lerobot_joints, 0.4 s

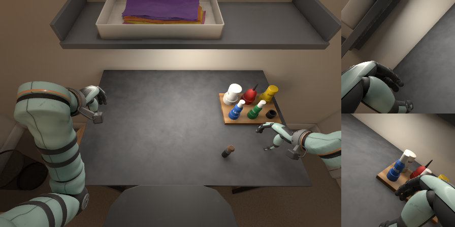R joints 62 100 -107 129 -5 -24 126, 343 -336 91, -2 26 -97, 100 7 0, 54, tips 12 6 105, 18 72 105, 3 72 105. L joints 20 8 0 144 69 -154 75, 396 213 220, 7 0 -100, -100 1 -7, 29, tips 13 -19 104, 18 -60 105, 3 -60 105. Torso joints 253. Base. Head 0 52. Camera 125 -1 624, 52 0 -85, 0 -100 0
{"right_j1.pos": 62.4, "right_j2.pos": 100.0, "right_j3.pos": -107.0, "right_j4.pos": 129.4, "right_j5.pos": -4.6, "right_j6.pos": -23.5, "right_j7.pos": 125.8, "right_grip.pos": 67, "right_thumb_x.pos": 12.4, "right_thumb_y.pos": 5.8, "right_thumb_z.pos": 104.5, "right_index_x.pos": 17.7, "right_index_y.pos": 72.3, "right_index_z.pos": 105.4, "right_middle_x.pos": 3.1, "right_middle_y.pos": 72.4, "right_middle_z.pos": 105.2, "left_j1.pos": 19.6, "left_j2.pos": 7.9, "left_j3.pos": -0.1, "left_j4.pos": 143.8, "left_j5.pos": 69.5, "left_j6.pos": -154.0, "left_j7.pos": 75.2, "left_grip.pos": 36, "left_thumb_x.pos": 13.0, "left_thumb_y.pos": -18.7, "left_thumb_z.pos": 103.9, "left_index_x.pos": 18.0, "left_index_y.pos": -60.0, "left_index_z.pos": 105.1, "left_middle_x.pos": 3.1, "left_middle_y.pos": -59.9, "left_middle_z.pos": 105.1, "t1.pos": 252.8, "forward.pos": 0.0, "left.pos": 0.0, "turn_left.pos": 0.0, "pan.pos": 0.0, "tilt.pos": 51.7}

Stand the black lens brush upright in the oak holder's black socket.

{"right_j1.pos": 60.1, "right_j2.pos": 92.3, "right_j3.pos": -108.6, "right_j4.pos": 134.6, "right_j5.pos": -5.0, "right_j6.pos": -37.7, "right_j7.pos": 132.0, "right_grip.pos": 67, "right_thumb_x.pos": 12.5, "right_thumb_y.pos": 5.2, "right_thumb_z.pos": 104.5, "right_index_x.pos": 17.7, "right_index_y.pos": 72.3, "right_index_z.pos": 105.4, "right_middle_x.pos": 3.1, "right_middle_y.pos": 72.6, "right_middle_z.pos": 105.3, "left_j1.pos": 19.6, "left_j2.pos": 8.0, "left_j3.pos": -0.2, "left_j4.pos": 143.8, "left_j5.pos": 69.3, "left_j6.pos": -153.9, "left_j7.pos": 75.1, "left_grip.pos": 36, "left_thumb_x.pos": 13.2, "left_thumb_y.pos": -18.6, "left_thumb_z.pos": 103.9, "left_index_x.pos": 18.0, "left_index_y.pos": -60.1, "left_index_z.pos": 105.0, "left_middle_x.pos": 3.2, "left_middle_y.pos": -59.7, "left_middle_z.pos": 105.2, "t1.pos": 253.0, "forward.pos": -0.1, "left.pos": 0.0, "turn_left.pos": 0.0, "pan.pos": 0.0, "tilt.pos": 51.7}
